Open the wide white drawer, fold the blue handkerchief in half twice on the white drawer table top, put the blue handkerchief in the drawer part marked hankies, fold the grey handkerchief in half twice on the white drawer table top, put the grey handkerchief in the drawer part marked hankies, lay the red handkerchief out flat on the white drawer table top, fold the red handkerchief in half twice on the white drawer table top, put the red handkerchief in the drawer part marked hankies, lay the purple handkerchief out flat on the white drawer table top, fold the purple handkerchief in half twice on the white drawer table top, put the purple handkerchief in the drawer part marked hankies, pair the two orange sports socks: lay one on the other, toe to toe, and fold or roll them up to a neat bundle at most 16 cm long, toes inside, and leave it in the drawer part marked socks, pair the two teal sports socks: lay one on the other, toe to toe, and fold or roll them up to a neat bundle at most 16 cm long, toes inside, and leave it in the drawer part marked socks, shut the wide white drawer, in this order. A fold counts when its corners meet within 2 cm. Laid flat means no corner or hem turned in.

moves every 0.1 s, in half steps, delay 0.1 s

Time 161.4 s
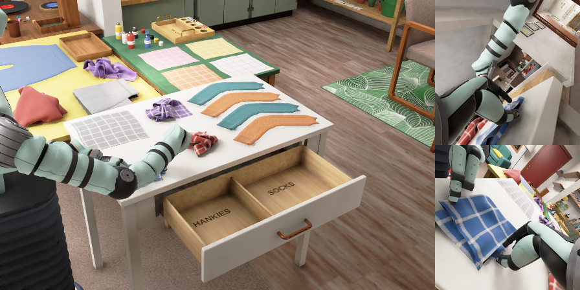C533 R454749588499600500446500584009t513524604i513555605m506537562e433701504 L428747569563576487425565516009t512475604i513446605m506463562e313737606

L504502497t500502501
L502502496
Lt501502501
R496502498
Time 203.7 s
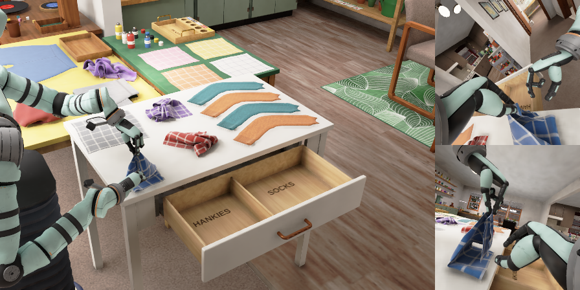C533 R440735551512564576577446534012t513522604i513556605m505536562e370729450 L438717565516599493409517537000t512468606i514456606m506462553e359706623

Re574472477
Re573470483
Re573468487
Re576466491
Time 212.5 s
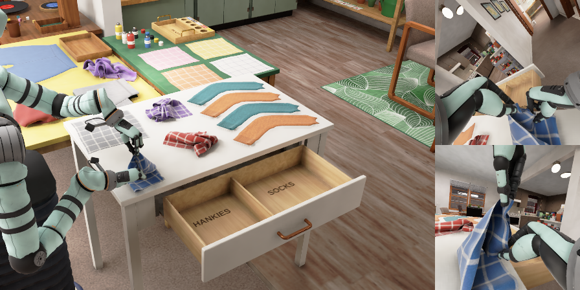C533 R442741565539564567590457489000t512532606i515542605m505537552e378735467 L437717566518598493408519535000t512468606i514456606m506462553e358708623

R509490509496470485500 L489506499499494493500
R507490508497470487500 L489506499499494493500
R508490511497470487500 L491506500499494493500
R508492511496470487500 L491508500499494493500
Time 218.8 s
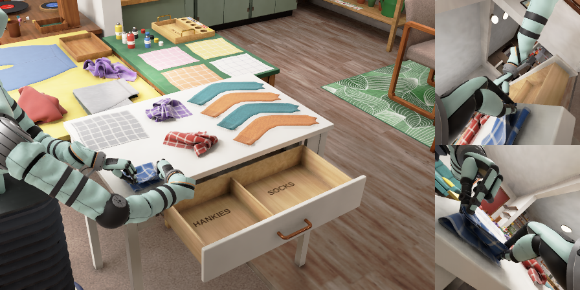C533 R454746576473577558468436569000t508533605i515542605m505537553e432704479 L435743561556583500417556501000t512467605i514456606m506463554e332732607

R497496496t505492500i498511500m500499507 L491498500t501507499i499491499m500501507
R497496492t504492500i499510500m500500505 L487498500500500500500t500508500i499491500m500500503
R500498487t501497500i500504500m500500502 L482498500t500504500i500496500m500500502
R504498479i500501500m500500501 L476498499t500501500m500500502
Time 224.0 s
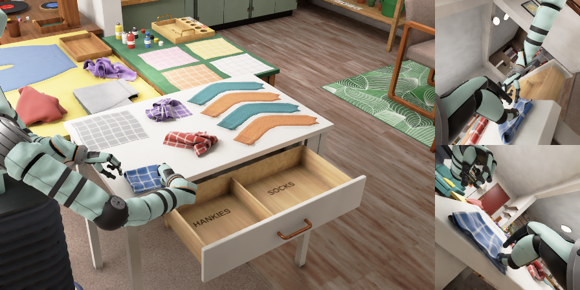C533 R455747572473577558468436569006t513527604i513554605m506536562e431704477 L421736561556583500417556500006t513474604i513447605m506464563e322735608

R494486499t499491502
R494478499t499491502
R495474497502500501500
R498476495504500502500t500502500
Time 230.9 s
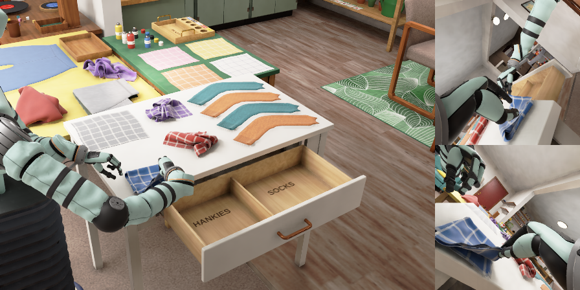C533 R457740570478579558472438573000t512534606i514544606m506538552e433699470 L421736561556583500417556500006t513474604i513447605m506464563e322735608

R498520495497500501500t502521492i503482492
R498520495
R498518495i503481492
R497518496t503522492
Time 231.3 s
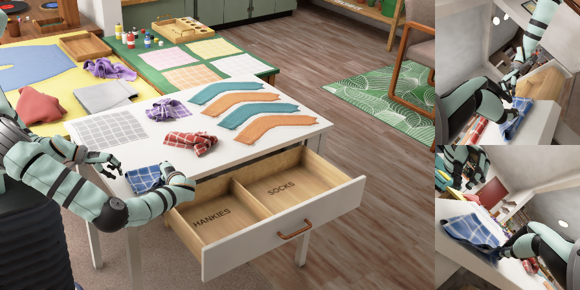C533 R458745570478579557472439574000t512534606i514544606m506538552e432701472 L421736561556583500417556500006t513474604i513447605m506464563e322735608

R496512498
R495506497
R495502497i503480491
Rt502523491
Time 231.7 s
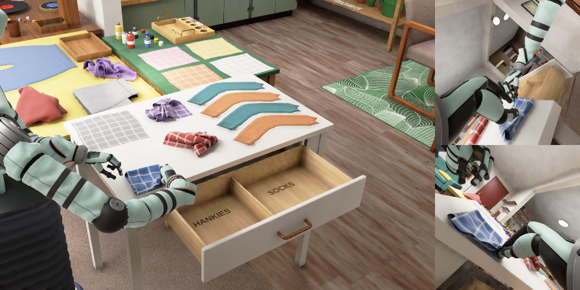C533 R458747569478579557472439574000t512534606i514544606m506538552e432702473 L421736561556583500417556500006t513474604i513447605m506464563e322735608

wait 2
R496498500501500498500t502521492i503482492m500500501
R496496500t501510497i501493497m500499504
Rt501497499i499506500m500500505
R496496500t501492499i499509500m500499507
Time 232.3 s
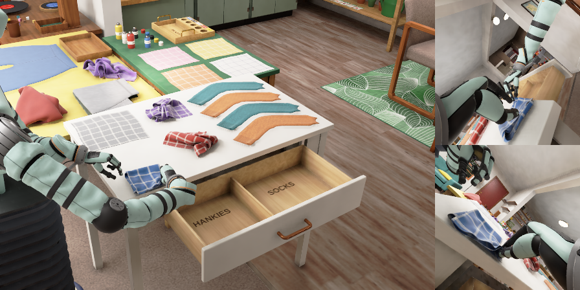C533 R458747569478579557472439574000t512534606i514545606m506537555e432702473 L421736561556583500417556500006t513474604i513447605m506464563e322735608

R495496497t501490498i499508499m500499506
Rt500493499m500500505
R496498494502500501500i500502500m500500502
R499498488
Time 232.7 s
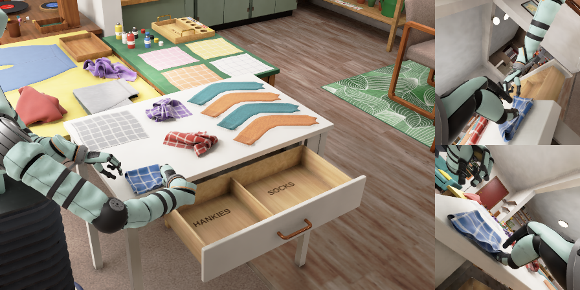C533 R458746569478579557472439574006t513526604i513553605m506537562e432702472 L421736561556583500417556500006t513474604i513447605m506464563e322735608

R501498485i500499500
R502498483
R502496483t500501500
R503492481
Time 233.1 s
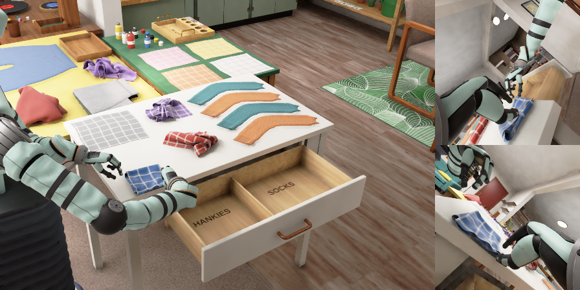C533 R459746565478578558472438573007t513525604i513553605m506537562e431701471 L421736561556583500417556500006t513474604i513447605m506464563e322735608

R502488479
R501488480
R500492487
hold
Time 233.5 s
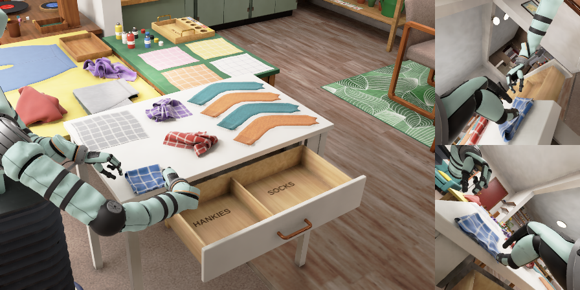C533 R461744561478579558472438573006t513526604i513553605m506537562e431700467 L421736561556583500417556500006t513474604i513447605m506464563e322735608

hold
hold
R487494504t500498500i500502500
R477488511
R471486514503502499500
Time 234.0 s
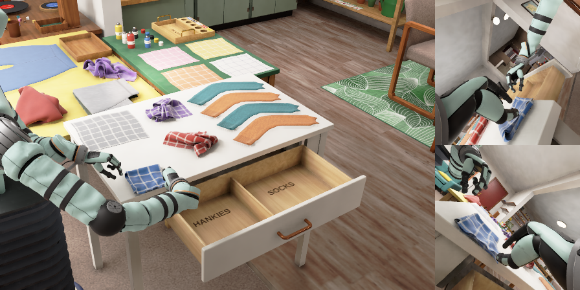C533 R460743562478579558472438573006t513526604i513553605m506537562e431699467 L421737561556583500417556500006t513474604i513447605m506464563e322735608

R466486519
R464490522502500501500
R464494522504500502500
R463498524
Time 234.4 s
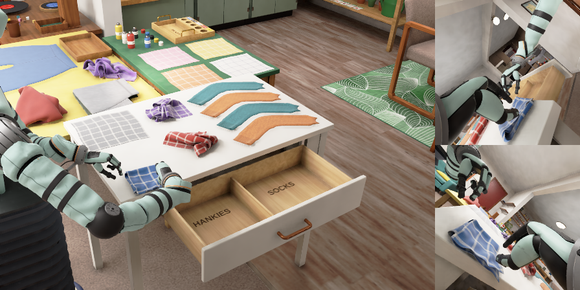C533 R453741566478578559472437572008t513524604i513554605m506537562e430700465 L421736561556583500417556500006t513474604i513447605m506464563e322735608

R462502528
R465510525
R472514520
R483516512
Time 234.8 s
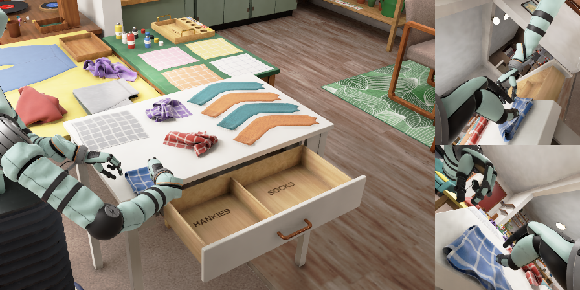C533 R447742572478577560473436572008t513524604i513554605m506537562e429703467 L421736561556583500417556500006t513474604i513447605m506464563e322735608

R492518503
R496512498
hold
hold
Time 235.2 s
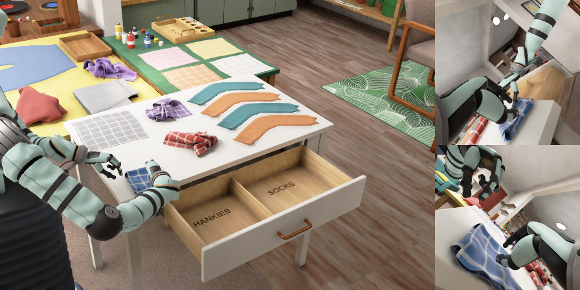C533 R446745573478577560473436572008t513524604i513554605m506537562e429704468 L421737561556583500417556500006t513474604i513447605m506464563e322735608

hold
R496500500
R496502500
R496504500
R496504500
R496504500
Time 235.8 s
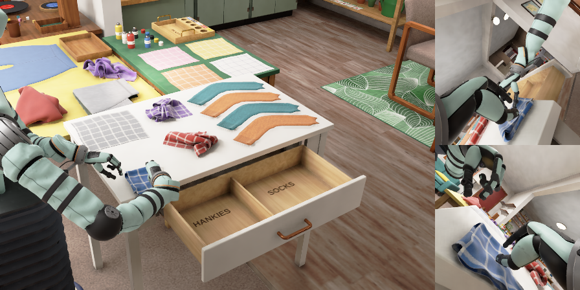C533 R446746573478577560473436572008t513524604i513554605m506537562e429705468 L421736561556583500417556500006t513474604i513447605m506464563e322735608

R496504500
R494504499
R496504498
R499504493
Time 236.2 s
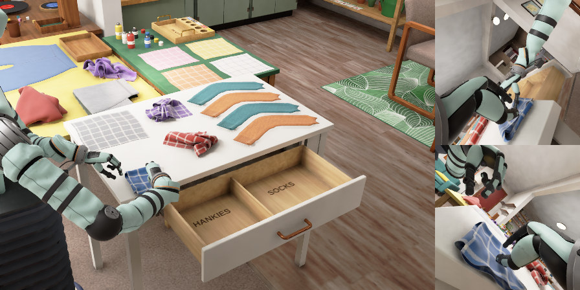C533 R446747573478577560473436572008t513524604i513554605m506537562e428705469 L421736561556583500417556500006t513474604i513447605m506464563e322735608

R503504490
R504504488t500498501
R504504488
R504502488t500496501
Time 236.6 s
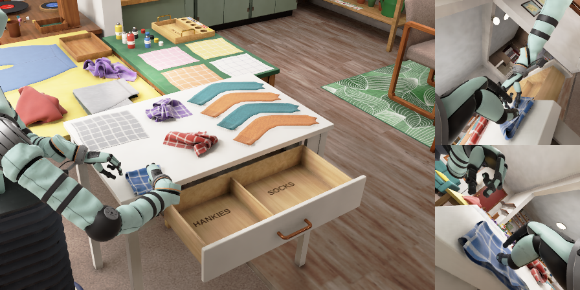C533 R447747571478577560473436572006t513527604i513554605m506537562e428705468 L421736561556583500417556500006t513474604i513447605m506464563e322735608

R504502488t500494501
R504502488t499493501
R504502488t499492502
R502502492t499491502
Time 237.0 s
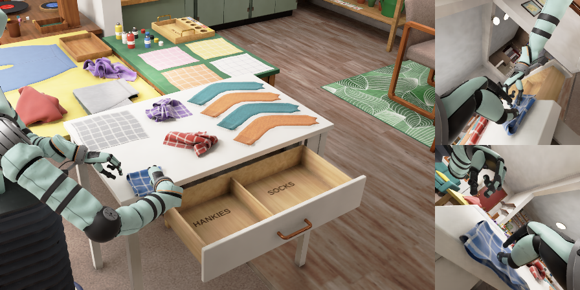C533 R448748569478577560473436572005t513528603i513554605m506537562e428705467 L421736561556583500417556500006t513474604i513447605m506464563e322735608

Rt499490502
hold
Rt499489502
R496498500t499485502i500503500
R496488498t499478501i500509500
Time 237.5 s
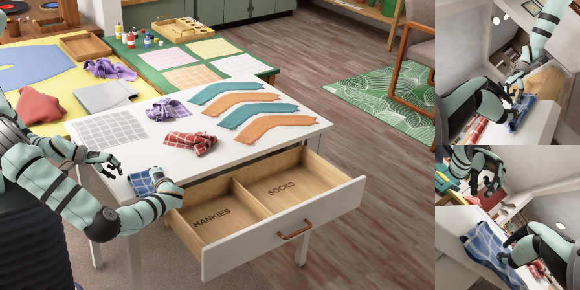C533 R449747568478577560473436572006t513527604i513554605m506537562e428704466 L421736561556583500417556500006t513474604i513447605m506464563e322735608

R498480499500500500500t499474499i499511500
R498476499t499476498
R499476497502500501500t500483498i500504500
R504480487507500504500t500491499
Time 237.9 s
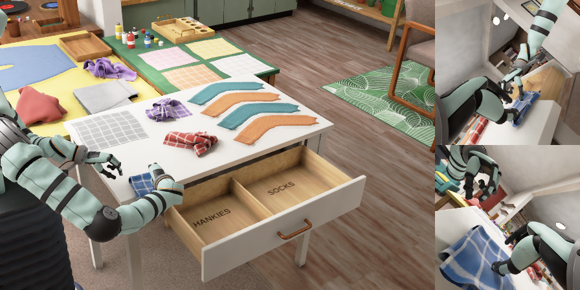C533 R449744568478577560473436572031t512507604i512564605m506537562e429703465 L421737561556583500417556500006t513474604i513447605m506464563e322735608

R512488472511500505500t500507501
R519494462512500504500t500513501
R521498459512500504500t501513501
R520502465513500504500
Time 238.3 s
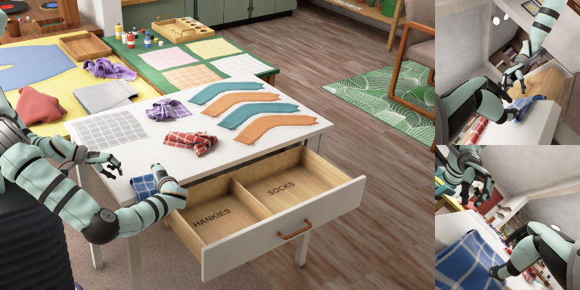C533 R452741563475572565475431567033t512505604i513566605m506537562e428703462 L421736561556583500417556500006t513474604i513447605m506464563e322735608

R515508470513500506500
R510520476513500504500
R506530479513500504500t500501500
R502530483512500504500
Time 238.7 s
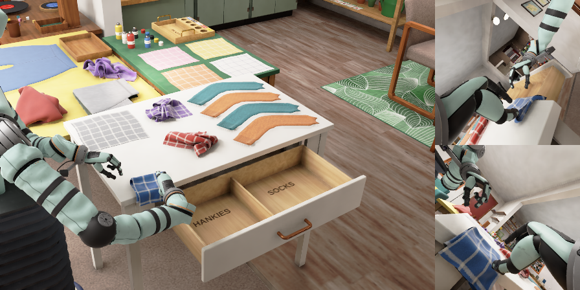C533 R457743556473564572477423560026t513512605i513566605m506537562e426705463 L421736561556583500417556500006t513474604i513447605m506464563e322735608

R498522490507500504500
R496510496
hold
R494500499
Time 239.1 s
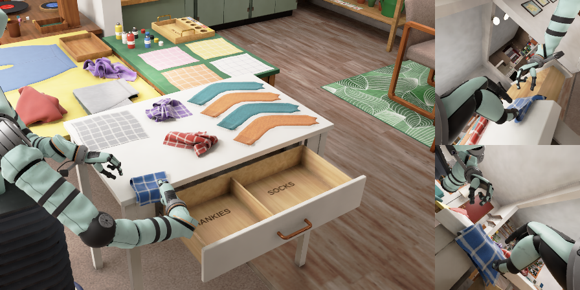C533 R458747553471559576479419555026t513513604i513566605m506537562e425708466 L421737561556583500417556500006t513474604i513447605m506464563e322735608

hold
hold
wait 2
L505502503500498500500
L516500508500496500500
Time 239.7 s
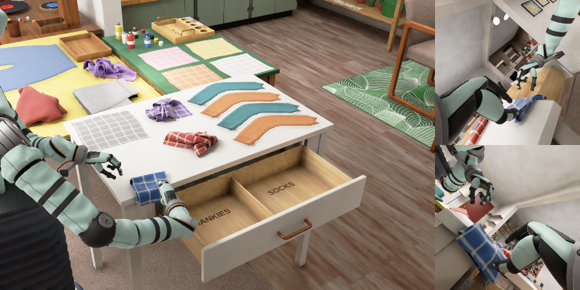C533 R458748553471559575479419555026t513513604i513566605m506537562e425708466 L421737561556583500417556500006t513474604i513447605m506464563e322735608

L527500513500492500500
L534502517500490500500
L538500519500490500500
L536500518501490498500
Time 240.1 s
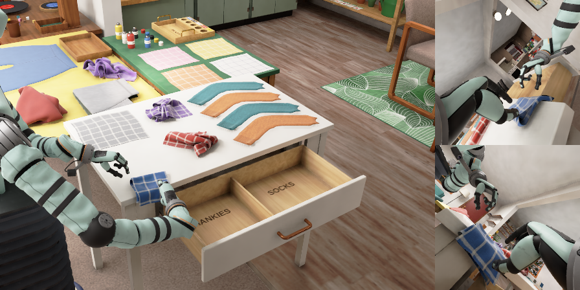C533 R458748553471559575479419555026t513513604i513566605m506537562e425708466 L427737564555583503417555495006t513474604i513447605m506464563e326734606

L535500515501490498500e544484502
L536502513498492499500
L538506517
L541512516500498500500
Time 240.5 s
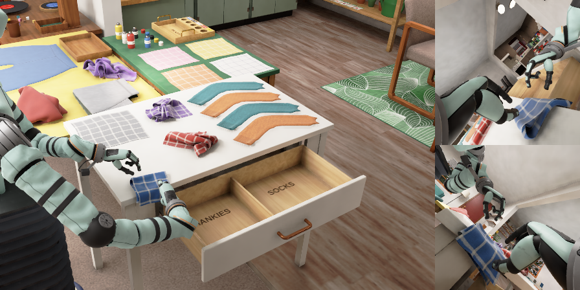C533 R458748553471559575479419555026t513513604i513566605m506537562e425708466 L436737568555583507418556489006t513474604i513447605m506464563e332732604

L533520514
L521526511
L509526504
L500520500
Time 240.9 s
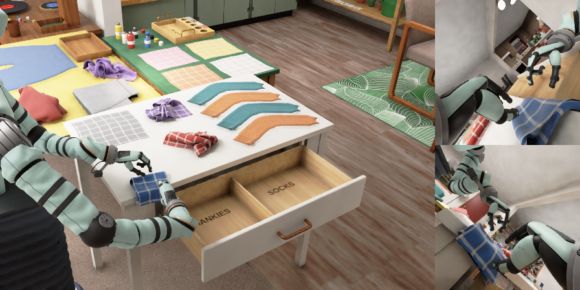C533 R458748553471559575479419555026t513513604i513566605m506537562e425708466 L444741571555583508418555488006t513474604i513447605m506464563e337730605

L496512498
hold
hold
hold
hold
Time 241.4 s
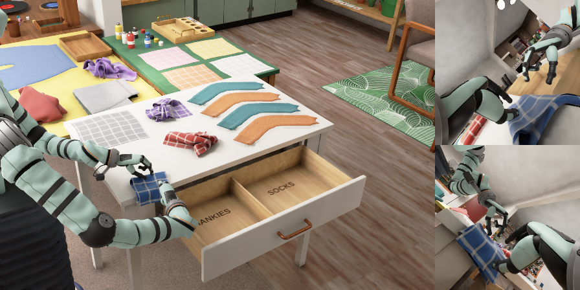C533 R458748553471559575479419555026t513513604i513566605m506537562e425708466 L445744571555583508418556489006t513474604i513447605m506464563e337730605

L496502500
L496504500
L496506500
L496506500
hold
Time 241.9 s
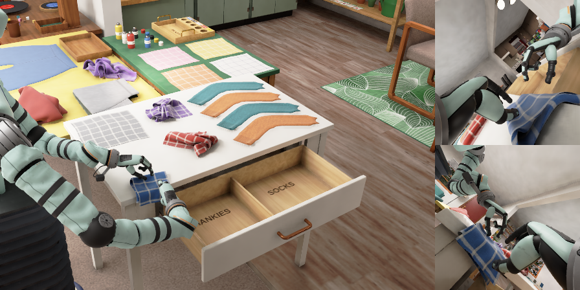C533 R458748553471559575479419555026t513513604i513566605m506537562e425708466 L444744571555583508418556489006t513474604i513447605m506464563e337730605

L497504501
L497506501
L496506500
hold
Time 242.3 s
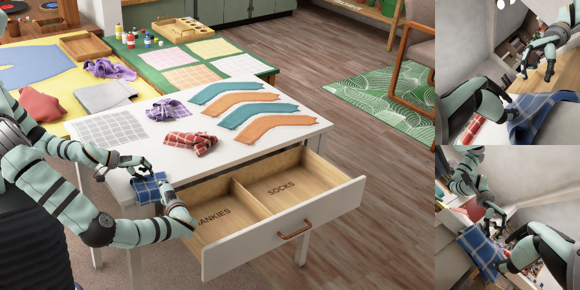C533 R458748553471559575479419555026t513513604i513566605m506537562e425708466 L445745571555583508418556489006t513474604i513447605m506464563e337730605

L496502500
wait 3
L496502498
L496504500
L493506505
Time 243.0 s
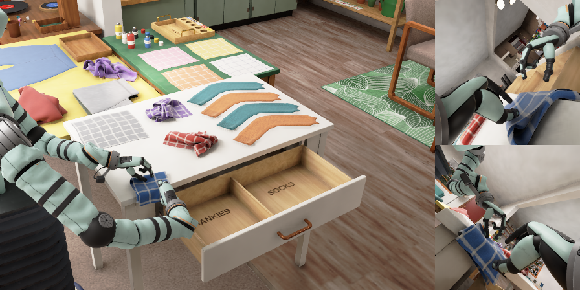C533 R458748553471559575479419555026t513513604i513566605m506537562e425708466 L444746571555583508418556489006t513474604i513447605m506464563e336731604

L489506513
L488504514
L488504514
L487506513
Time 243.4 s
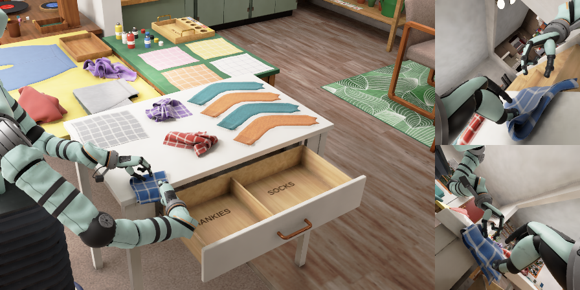C533 R458748553471559575479419555026t513513604i513566605m506537562e425708466 L443747573555583507418556489006t513474604i513447605m506464563e335731606

L487506512
L492504507
hold
Lt499502501
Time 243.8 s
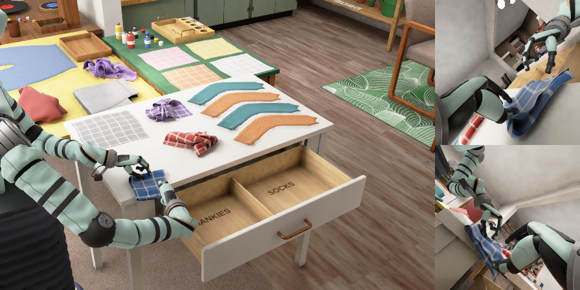C533 R458748553471559575479419555026t513513604i513566605m506537562e425708466 L442747576555583507418556489005t513472604i513447605m506464563e333731608

hold
Lt499503501
hold
Rt500496500i500504500 Lt499504501
R492506503t500494500i500506500
R488512505501500498500
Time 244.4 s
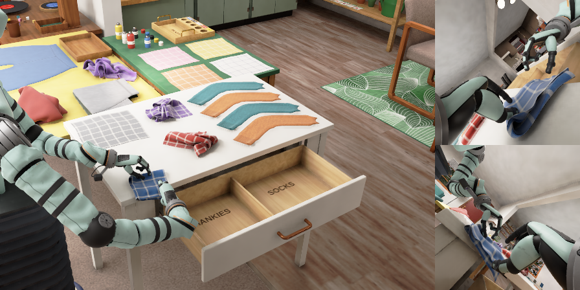C533 R458748553471559575479419555028t513511605i513568605m506537562e425708466 L442747575555583508418556489005t513472604i513447605m506464563e333731608

R485516508 Lt499505501
R484516510
R482510513
R483504516
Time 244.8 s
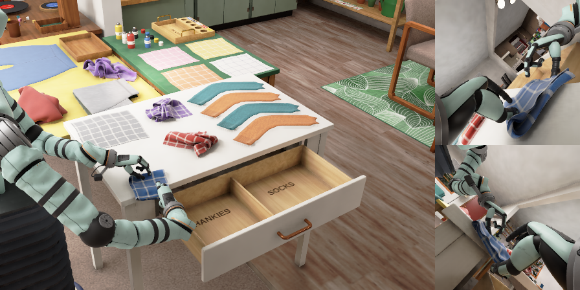C533 R455752556471559576479419555034t513507604i513571605m506537562e424711468 L442747575555583508418556488005t513473604i513447605m506464563e333731608

R484500519 Lt498506501
R485498521
R484500523
R484500523
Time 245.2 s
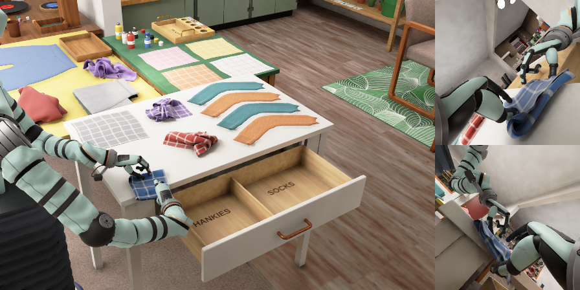C533 R453752560471559576479419555034t513507604i513571605m506537562e424711470 L442747575555583508418556488005t513473604i513447605m506464563e333731608

R488498521 Lt498506501
R490498515
R492498507 Lt499507501
hold
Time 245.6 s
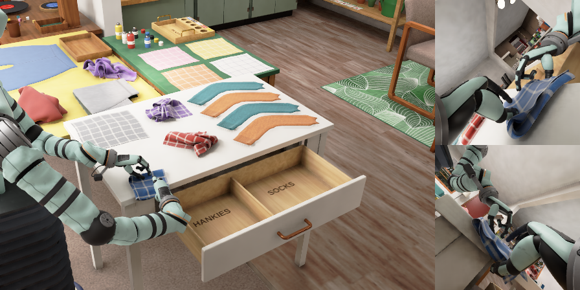C533 R452752564471559576479419555034t513507604i513571605m506537562e423712472 L442747575555583508418556488005t513473604i513447605m506464563e333731608

hold
R494502499t500497500i500503500
R494506499t500495500i500505500
R495506502
R494504504
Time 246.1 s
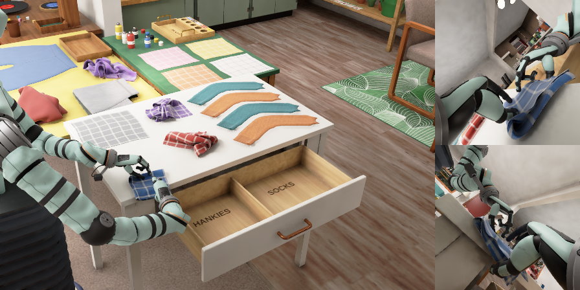C533 R452753564471559576479419555038t513505605i513574605m506537562e423713472 L442747575555583508418556488006t513473604i513447605m506464563e333731608

R490500506
R489498508 Lt499507501
hold
hold
